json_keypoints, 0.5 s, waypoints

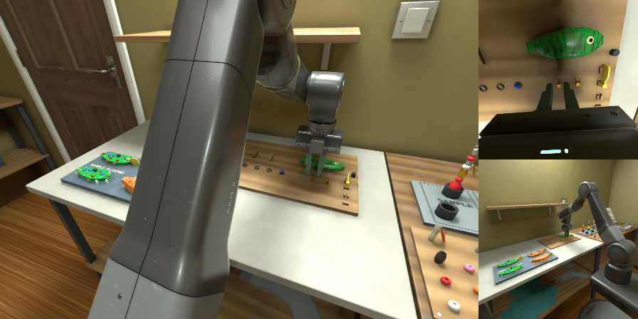R 640 -99 46, 0 0 -100, -2 -100 0, 20. Base. Camera 67 -121 421, 78 34 -53, 38 -93 -3
{"arm": {"points": [639.3, -99.2, 166.2, 639.9, -79.6, 46.1, 639.2, -119.3, 46.2]}, "base": [0.0, 0.0, 0.000]}

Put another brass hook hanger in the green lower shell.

{"arm": {"points": [639.1, -99.5, 151.4, 639.6, -79.9, 31.4, 639.0, -119.6, 31.5]}, "base": [-0.1, 0.0, 0.000]}
